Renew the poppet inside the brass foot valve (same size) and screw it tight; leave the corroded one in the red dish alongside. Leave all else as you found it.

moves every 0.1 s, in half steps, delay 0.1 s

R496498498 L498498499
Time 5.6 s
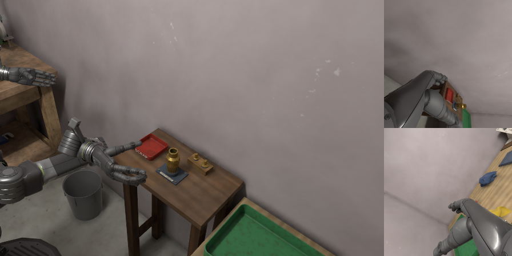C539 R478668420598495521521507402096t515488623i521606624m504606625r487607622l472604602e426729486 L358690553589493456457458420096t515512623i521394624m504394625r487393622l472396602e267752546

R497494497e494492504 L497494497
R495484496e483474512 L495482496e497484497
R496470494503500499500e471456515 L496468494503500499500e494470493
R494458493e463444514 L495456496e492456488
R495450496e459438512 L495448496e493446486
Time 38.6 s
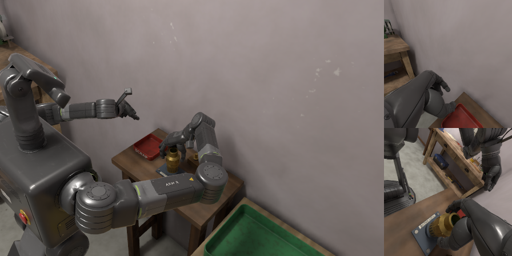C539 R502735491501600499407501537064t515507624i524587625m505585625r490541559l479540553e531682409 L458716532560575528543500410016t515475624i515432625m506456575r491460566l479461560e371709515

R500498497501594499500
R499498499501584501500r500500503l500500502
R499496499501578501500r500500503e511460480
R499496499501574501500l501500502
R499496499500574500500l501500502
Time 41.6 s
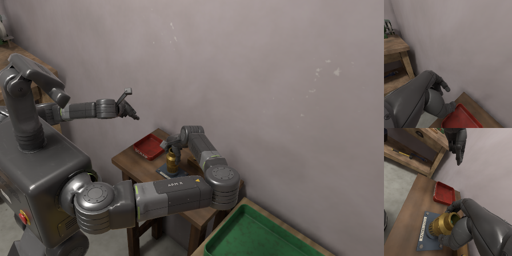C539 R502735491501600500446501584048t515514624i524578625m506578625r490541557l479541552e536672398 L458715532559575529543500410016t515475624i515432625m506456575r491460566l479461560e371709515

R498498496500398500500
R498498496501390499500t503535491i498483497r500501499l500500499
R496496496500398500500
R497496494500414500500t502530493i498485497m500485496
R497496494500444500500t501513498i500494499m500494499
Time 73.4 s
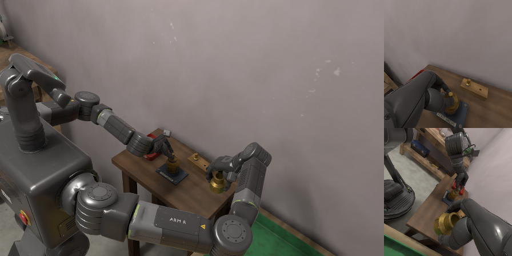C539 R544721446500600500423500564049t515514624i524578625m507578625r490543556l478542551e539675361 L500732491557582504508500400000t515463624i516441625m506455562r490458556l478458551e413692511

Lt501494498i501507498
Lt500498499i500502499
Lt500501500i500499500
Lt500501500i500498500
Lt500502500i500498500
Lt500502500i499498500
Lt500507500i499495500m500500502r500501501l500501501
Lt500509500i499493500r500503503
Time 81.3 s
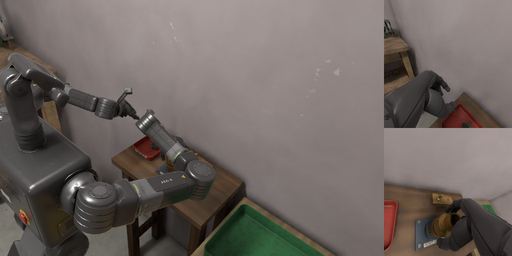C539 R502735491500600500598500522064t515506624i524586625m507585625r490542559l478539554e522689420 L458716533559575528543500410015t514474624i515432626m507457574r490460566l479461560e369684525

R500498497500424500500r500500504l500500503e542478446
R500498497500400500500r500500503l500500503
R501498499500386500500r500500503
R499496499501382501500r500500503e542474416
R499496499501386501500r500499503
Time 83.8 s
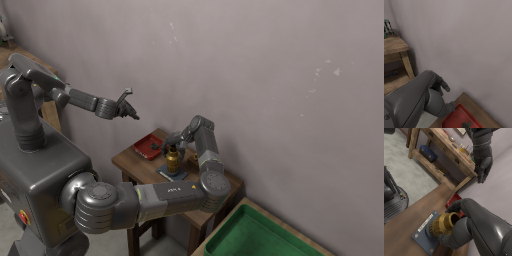C539 R502735491501600499417501556048t515516624i523580625m506578624r490540564l479539557e531685406 L458715532559575528543500410015t514474624i515432626m507457574r490460566l479461560e369684525

R499498499501592501500r500500497l501501498
R499498499500588503500t504533491r500500497l500501498
R499498499499586501500r500500497l500500498e505500483
R499498499500588500500
R499498499500590500500r500501497l500501498
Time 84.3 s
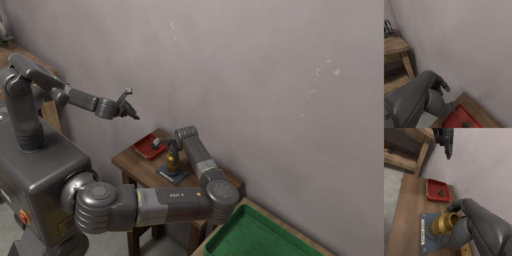C539 R502735491500600499480500598048t515515624i525579625m507577625r490540559l479540554e536682395 L458716533559575528543500410015t514474624i515432626m507457574r490460566l479461560e369684525

R499498499500596500500
R499498499499606499500
R499498499499616499500e467524573
R500498500499620499500t505534491r499501499l500501499
R501498499499614499500t503521496i498488499m499490498r500501499l500500499
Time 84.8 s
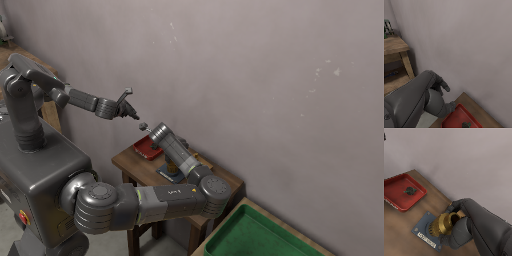C539 R502735491499600500564500577048t515515624i525579625m507577625r490541557l479541552e532687403 L458716532559575528543500410015t514474624i515432626m507457574r490460566l479461560e369684525

R500498497499596499500t501504500i500498500m500499500r501500500l500499500e451518574
R500498497499574499500t500499500i500501500m500501500r500499501l500499501
R500498497499544499500i501502500m500502500e476498538
R500498497499510499500t501499500i500502500m500502500e498482514
R500498497499468499500t501499500i500503500m500502500
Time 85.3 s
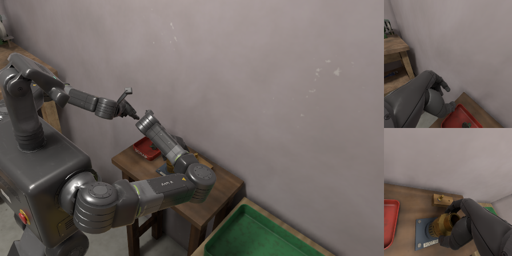C539 R502735491500600501597500524053t514512624i525581625m506579625r490541557l478541552e522691418 L458716533559575528543500410015t514474624i515432626m507457574r490460566l479461560e369684525

R500498497497430500500t501493500i500507500m500507500r500500502l501500502e539472452
R501500496499402501500t501494500i499505500m500506500l501499504
R501498496500388500500t500496500i499502500m500504500r500501505l500499503
R500498497500382500500t500501500r500500504
R499498499500386500500i500499500r500500502l500500502
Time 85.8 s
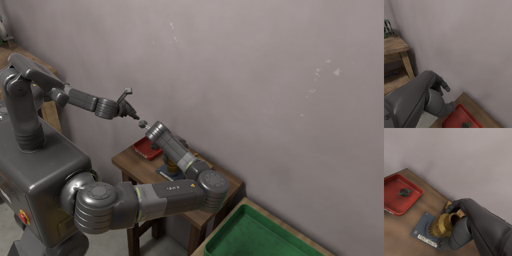C539 R502735491500600500557500582064t515506625i524586625m506586625r490541561l478540555e531685406 L458715533559575528543500410015t514474624i515432626m507457574r490460566l479461560e369684525

R499498499500396503500r500500502
R499498499500404503500r500500502
R499498499501410501500r500500503l500500502
R499498499501412501500r500500503
R499496499501416501500r500500504
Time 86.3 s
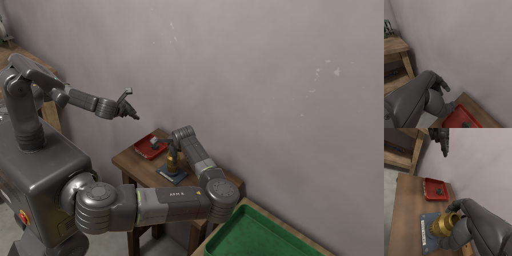C539 R502735491500600499474501596062t515508625i524586625m506586625r490540565l478540558e536681395 L458715533559575528543500410015t514474624i515432626m507457574r490460566l479461560e369684525

R497496500501412501500
R499498499500408500500r500500501l501499501
R497498497500400500500r500500499
R497498497501390501500
R497498497501392501500
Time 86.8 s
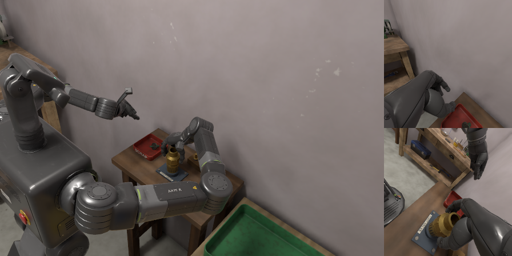C539 R502735491500600499412500548062t515508625i524586625m506586625r490540567l479539559e532684404 L458715532559575528543500410015t514474624i515432626m507457574r490460566l479461560e369684525

R497498497501406501500
R497496497501430499500t500504500i500495500m500495500
R498498496500460497500t500510500i500489500m500489500
R500498497500482497500t500511500i500488500m500488500
Rt500501500i499500500m499500500
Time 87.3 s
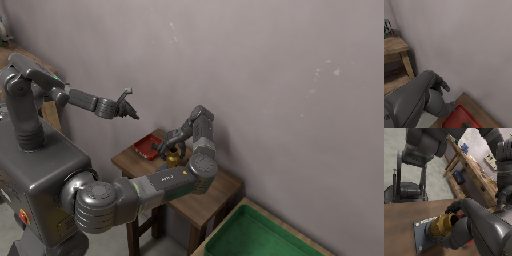C539 R501735491500600500401500489052t515512625i524578625m506579625r490540567l479539559e523684421 L458716533559575528543500410015t514474624i515432626m507457574r490460566l479461560e369684525

Rt500513498i499498499m500496498r500500498l500500499
Rt501526495i499492499m500490497r500500497l500500497
R500498497t502534492i499485498m500485496l501500497
R498498496500504500500t502532492i499486498r500500497
R498498496500528500500t502535491i499482496m500481495r500500497l501501498
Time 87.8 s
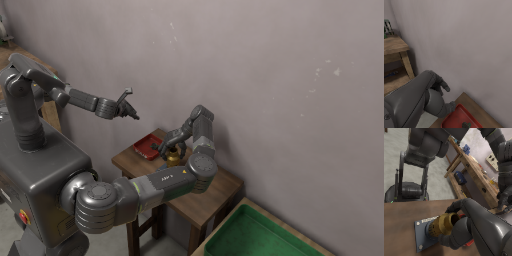C539 R502735491500600500401500487048t515515624i523577625m506579625r490540564l479539557e522684422 L458716533559575528543500410015t514474624i515432626m507457574r490460566l479461560e369684525

R499498499500560500500r500500497l500500498e535504445
R500498497500590500500r500500497l500500498
R501498499501608499500t504536490i498484497m499482495r500500497l500500498
R501498499503608500500
R501498499501602501500t505535490r500501497l500501498e533486427
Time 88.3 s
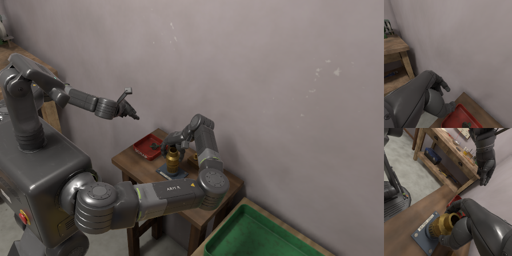C539 R502735491501600499414501550048t514515624i524576625m507578625r490540560l479539554e530685408 L458715532559575528543500410015t514474624i515432626m507457574r490460566l479461560e369684525

R501498499501594501500
R499498499500590500500t505534491
R500498497500586500500t505533492r499501499l500501499e508496477
R500500497500586500500
R500500497500590500500
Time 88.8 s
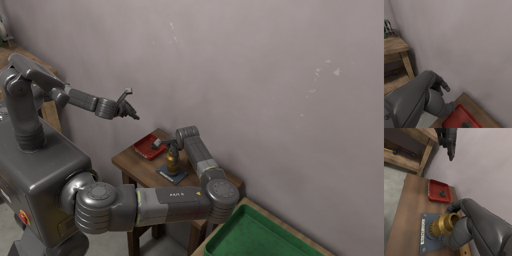C539 R502735491500600500475500597048t515515624i524577625m506579625r490541557l478541552e536681395 L458716533559575528543500410015t514474624i515432626m507457574r490460566l479461560e369684525

R500498497499594499500t504531492i498485497m499483495r500501499l500501499
R500500497499604499500m500483496
R500500497500614500500t504530493r500501499
R500498497500620500500t503531492e459524582
R500498497499618499500t502524495i498488498m499487497
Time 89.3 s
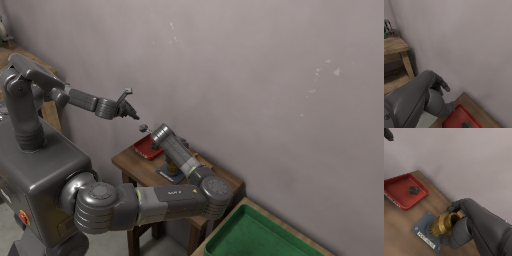C539 R502735491499600501559500581048t516515624i524577625m507579625r490542556l478542551e532687402 L458715532559575528543500410015t514474624i515432626m507457574r490460566l479461560e369684525

R500498497497602497500t501508499i499496499m500495499
R500498497497580500500t500499500i500501500m500501500e456514565
R500498497497552500500i500502500
R500498497499522499500t501499500i500502500m500502500e491486522
R500498497499478499500t501499500i500503500m500502500e515470492
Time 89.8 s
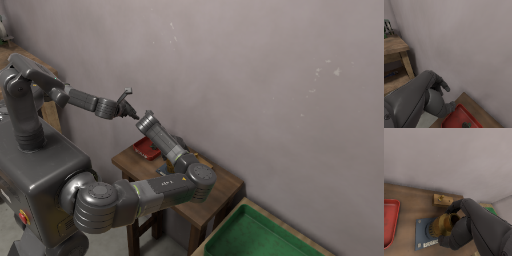C539 R502735491500600501597500524052t515512624i524578625m507580625r490543556l478542551e522691418 L458716533559575528543500410015t514474624i515432626m507457574r490460566l479461560e369684525

R500498497500440500500t501494500i500505500m500505500r500499502l500499501
R500498494499408501500t500493500i500506500m500507500l501497503
R501500496499390501500t500496500m500504500r500498506l501498505
R500500497500384500500t499500500m499500500r500499504l500499503
R499498499500384500500t500502500m500498500l500501504
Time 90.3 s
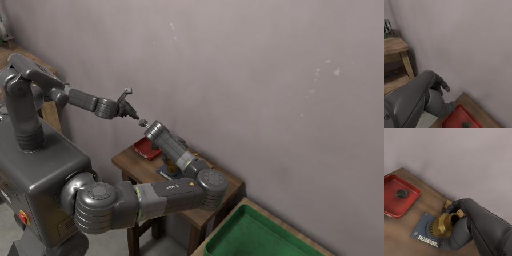C539 R502735491500600499562501579065t515506624i524585625m507587625r490541560l478540554e530685408 L458715532559575528543500410015t514474624i515432626m507457574r490460566l479461560e369684525

R499496499501394501500r500500502l501499504
R499496499501402501500r500500503l501499504
R499498499501412501500
R500498500501416501500r500500502
R500496500501418501500r500500503
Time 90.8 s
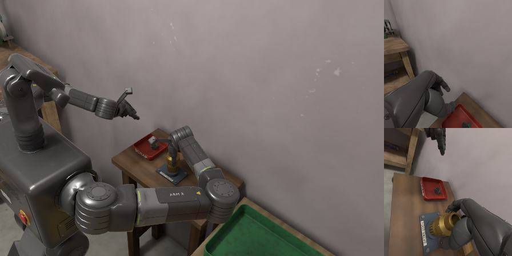C539 R502735491500600499480501598062t515508624i524585625m507585625r490540564l479539559e536681395 L458715532559575528543500410015t514474624i515432626m507457574r490460566l479461560e369684525

R497496500500416500500
R496498499500412500500
R497498497500408500500e472540551
R498498496501400501500
R498500496501392501500
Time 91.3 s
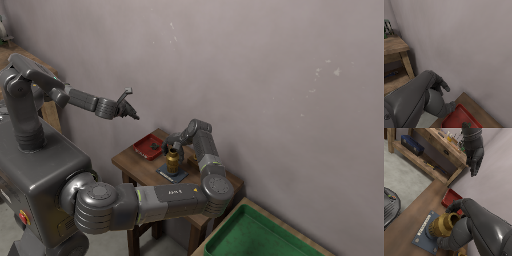C539 R502735491500600499418500557062t515508624i524585625m507585625r490540566l479539559e533684402 L458715533559575528543500410015t514474624i515432626m507457574r490460566l479461560e369684525

R497498497500398500500
R496496499501414499500t500502500i500498500m500498500
R497496497501444499500t500507500i500492500m500493500
R500498497501472499500t500512500i500488500m500488500
R501500496499514499500t500502500i500499500m500498500
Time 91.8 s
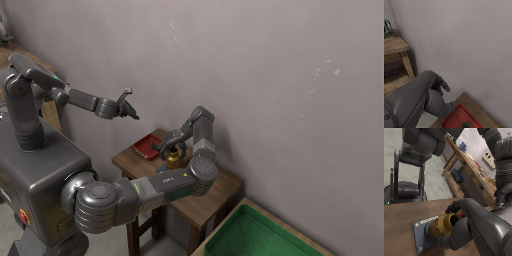C539 R501735491499600500400499490056t515510624i524581625m507581626r490540566l479539559e523685420 L458716533559575528543500410015t514474624i515432626m507457574r490460566l479461560e369684525

R500500497499554499500t500511499i500499500m500499499r500500498l500500499e529504454
R501500496499588499500t501525496i499493499m500494497r500500497l500500498
R500498497500606500500t503535492i498486498m499487496l501500497
R497496497501608501500t504532493i498486498r500500497l501501497
R496496499503604500500t505535491i498481496m499482495r500500497e535490421
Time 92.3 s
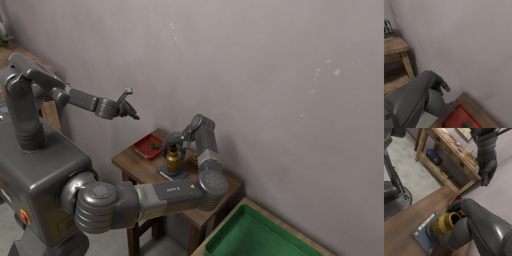C539 R502735491500600499412501548049t513515624i524579625m506579625r490540563l479539557e529687408 L458715532559575528543500410015t514474624i515432626m507457574r490460566l479461560e369684525

R497496500503598500500r500500497l501501498
R497496500501594501500r500500497l500500498
R497496500501590501500l500500498e507500474
R499498499500588500500m500483496r500501497l500500498
R499498499501590499500
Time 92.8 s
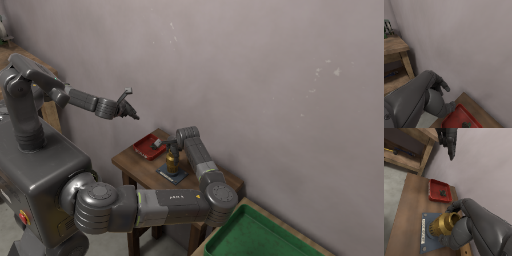C539 R502735491500600499475501597049t514514624i524578625m506578625r490540559l479540554e535685395 L458715532559575528543500410015t514474624i515432626m507457574r490460566l479461560e369684525

R499498499501594499500r500501498l500501498
R500498500500604500500
R500498500500612500500r499501499
R500498500500618500500
R500498500500616497500e450520590
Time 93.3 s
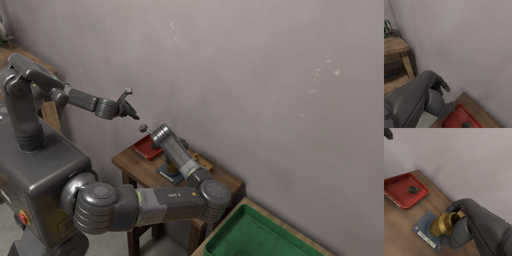C539 R502735491499600500559501581049t514514624i524578625m506578625r490542557l478541551e531690402 L458715532559575528543500410015t514474624i515432626m507457574r490460566l479461560e369684525

R501496499499602499500r500501499l500501499
R501496499499582499500t502528494i499487498m500487497
R501496499499552499500t501510499i500496500m500496499l501500500e472506539
R501496499499526499500t501500500i500501500m500501500r500499501l500499501
R503496497500510500500t501499500i500502500m500501500e496490510
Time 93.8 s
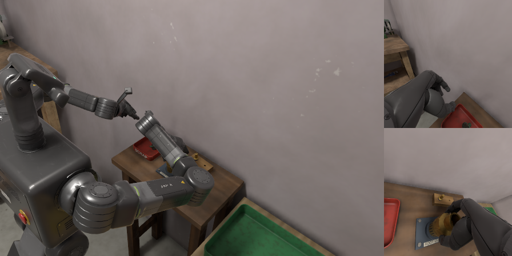C539 R502735491500600500597500524050t513513624i524578625m506578625r490542556l478541551e521695418 L458716533559575528543500410015t514474624i515432626m507457574r490460566l479461560e369684525

R501498496500504500500t501499500i500502500m500502500e500492503
Rt501499500i500503500m500502500
Rt501495500i500505500m500505500r500500501l501500501
Rt501495500i500506500m500505500r500499504
Rt501497500i500504500l501499505
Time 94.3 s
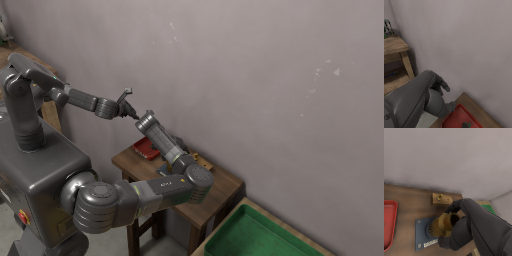C539 R502735491500600500598500521059t514508624i524583625m506582625r490541558l478541552e521693419 L458716533559575528543500410015t514474624i515432626m507457574r490460566l479461560e369684525

R500498497500482500500t501500500i500501500l500499504
R499498499500452500500t501502500r500501504
R501498499500420500500t500502500l500500502
R501498499500398500500r500501504e552476423
R501498499501386501500r500500503l500500502
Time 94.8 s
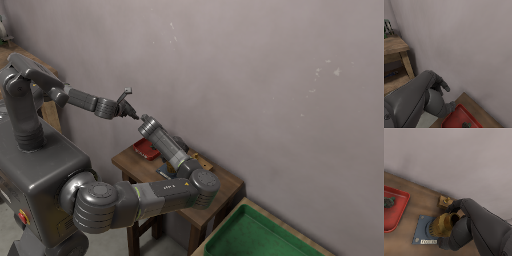C539 R502735491500600500583500556062t515508624i524585625m506585625r490541563l478540557e525692413 L458715533560575528543500410015t514474624i515432626m507457574r490460566l479461560e369684525

R499498499500382503500r500499502
R497498497501386501500r500499502e533472432
R499496499501396501500r500499501l501500501e525460455
R499496499501406501500
R499496499501412501500
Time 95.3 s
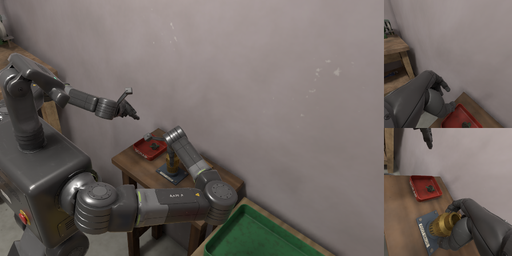C539 R502735491500600499501501600062t515508624i524585625m506585625r490540567l478540559e535684396 L458716532559575528543500410015t514474624i515432626m507457574r490460566l479461560e369684525

R500498500501414501500
R500496500501414501500
R497496500501410501500
R497498497500408500500
R496498496500400500500
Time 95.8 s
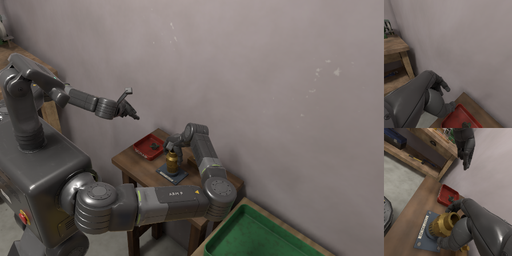C539 R502735491500600500432500573062t515508624i524585625m506585625r490540567l479540559e534683398 L458715533559575528543500410015t514474624i515432626m507457574r490460566l479461560e369684525

R497498497500390500500
R497498497501394501500
R496496499501410501500i500499500m500499500
R497496497500438500500t500506500i500494500m500494500
R498498496500464497500t500512500i500488500m500488500
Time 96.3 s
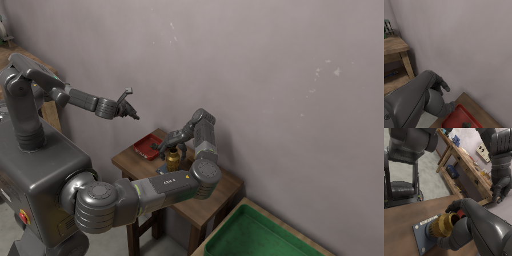C539 R501735491499600500400499498061t515508624i524585625m506585625r490540567l479540559e525685417 L458716533559575528543500410015t514474624i515432626m507457574r490460566l479461560e369684525

R501500496500504497500t500512500i500488500m500488500
R500498497501546499500t500504500i499500500m500501500r500501499e528504458
R501498499500582500500t501517498i498496499m500498498r500500497l500500498
R503500497500604500500t503530494i498489498m500491496
R501498499500610500500t503533492i498485497m500487496r500500497l501500497e543500409
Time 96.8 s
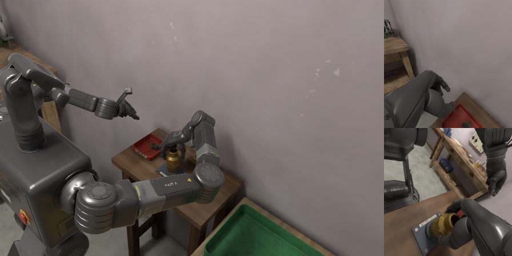C539 R502735491500600499404500527050t515514625i524579625m506578625r490540565l479540558e527685414 L458716533559575528543500410015t514474624i515432626m507457574r490460566l479461560e369684525

R499498499501606501500t504535490i498480496m500483495r500500497
R499498499501596501500t504534491i498479496m500482495r500500497l501501498
R499498499500590500500r500500497l500500498
R499498499500588500500r500500497l500500498
R499498499500586500500
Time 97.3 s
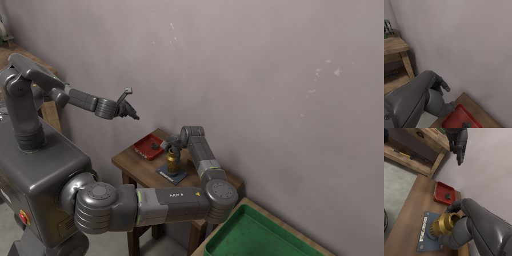C539 R502736491500600499458501591047t514515625i524579625m506577625r490540561l479540555e535683396 L458715533559575528543500410015t514474624i515432626m507457574r490460566l479461560e369684525

R500498497500588500500m500484496r500501497l500501498
R501498499500592500500
R501498499499600499500
R501498499499610499500t505533491i497481496r500501499l500501498
R501498499500618497500
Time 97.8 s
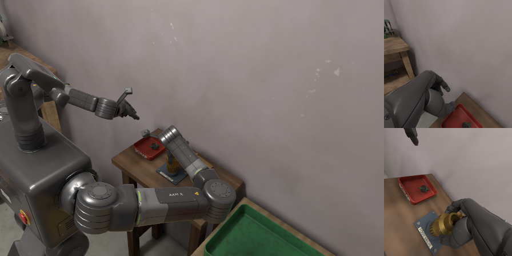C539 R502736491499600500535501593047t514515625i525579625m506577625r490541558l479541552e534685398 L458715532559575528543500410015t514474624i515432626m507457574r490460566l479461560e369684525

R501498499500620497500t504529493i498483497m499486496
R500498497499608499500t501514498i499492499m500494499l500500501
R500498497499590499500t499500500i501500500m500501500r500499500e452516573
R500498497499562499500t500499500i500501500
R500498497496532499500t501499500i500502500m500502500e483492530
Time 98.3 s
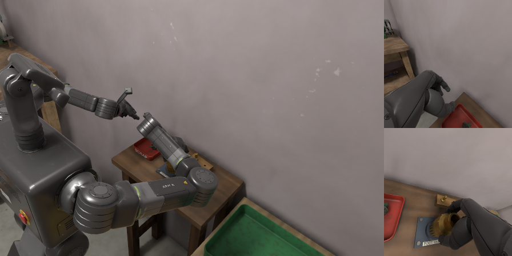C539 R502736491500600501595500531051t514513625i525579625m506578625r491541557l478542552e524692416 L458716533559575528543500410015t514474624i515432626m507457574r490460566l479461560e369684525

R501498496497492500500t501499500i500503500m500502500e508474500
R501498496499452499500t501497500i500504500m500504500
R501498496500416500500t501493500i500507500m500508500r500500502l500500501
R500498497500394500500i499504500m500505500r499501505l501498505
R500498497500384500500t500497500i499501500r500500506l500499503
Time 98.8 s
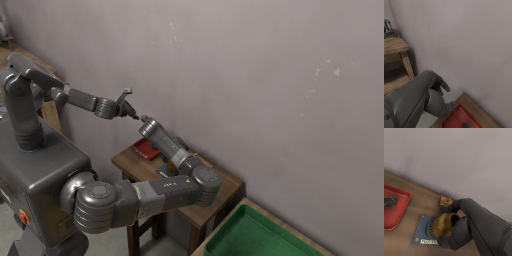C539 R502736491500600500581500559062t515508625i525586625m506585625r491540558l478542553e527688413 L458715533559575528543500410015t514474624i515432626m507457574r490460566l479461560e369684525

R500498497500380500500t500501500r500500503l500499502
R499498499501386501500r500500502l500500502
R499496499501398501500r500500503
R499498499501406501500
R500498500501412501500r500500503l500500502
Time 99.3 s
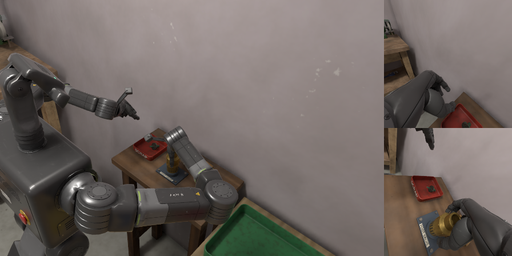C539 R502736491500600499498501600063t515507625i524586625m506586625r490540564l478540557e535683396 L458715532559575528543500410015t514474624i515432626m507457574r490460566l479461560e369684525

R499496501501416501500r500500503
R497496500500418500500
R497498497500412500500r500500501l501499501
R497498497500406500500r500500499
R497498497501398501500
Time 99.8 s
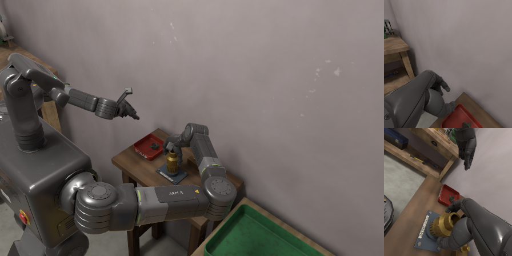C539 R502736491500600499431500572063t515508625i524586625m506586625r490540567l479540559e534683399 L458715533559575528543500410015t514474624i515432626m507457574r490460566l479461560e369684525

R497498497501390501500
R497498497501396501500
R497496497500412500500i500499500m500499500
R497496497500440497500t500506500i500493500m500493500
R500498497500466497500t500511500i500488500m500488500
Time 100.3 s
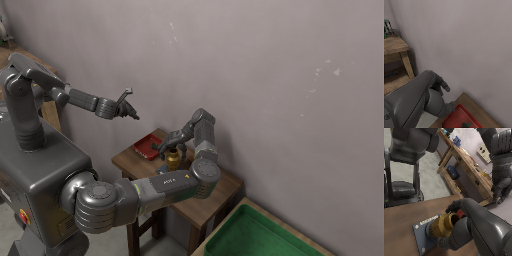C539 R501736491499600500400499497062t515508625i524585625m506585625r490540566l479539560e525685418 L458716533559575528543500410015t514474624i515432626m507457574r490460566l479461560e369684525

R501498496t500511500i500488500m500488500
R501498496500496500500t500503500i499500500m500500499
Rt500517498i499495499m500495498r500500498l500500498
Rt502530494i499489498m500489496r500500497
Rt502533492i499485497m500485496l501500497
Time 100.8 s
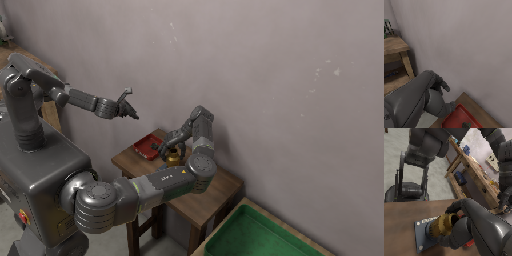C539 R501736491500600500401500487050t515513625i523578625m506579625r490540565l479539559e522684422 L458716533559575528543500410015t514474624i515432626m507457574r490460566l479461560e369684525

R500498497500510500500t502535490i499482496m499482495r500500497
R497498497500538500500t502535491i499481497m499481495r500500497l501501497e524502465
R498498496501570499500i499482497r500500497
R500498497501598499500r500500497l500500498
R501498499500610500500t504535490i498484496r500500497l500500498
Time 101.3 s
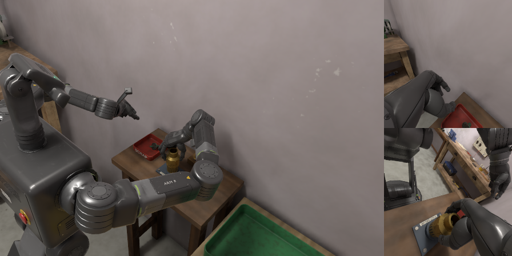C539 R501736491501600500402501519048t514514625i524576625m506578625r490540561l479540555e526684416 L458716533559575528543500410015t514474624i515432626m507457574r490460566l479461560e369684525

R501498499501606501500e538492418
R501498499503600500500t505534491i498485497m500483495r500501497l500501498
R500498497501594499500
R500498497500588500500
R500498497500584500500t505532492r499501499l500501499e505500483
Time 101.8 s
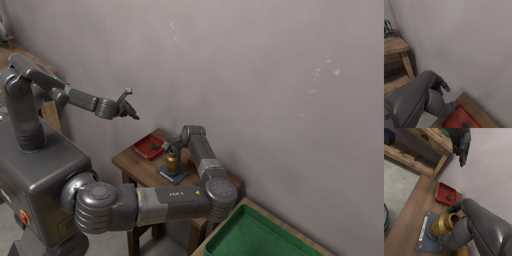C539 R502736491500600500452500588048t514514624i524576625m506578625r491541557l479541552e535683397 L458715533559575528543500410015t514474624i515432626m507457574r490460566l479461560e369684525

R500498497500588500500
R500498497501590499500
R500498497500596497500r500502499
R500498497499606499500
R500498497499616499500e466522575
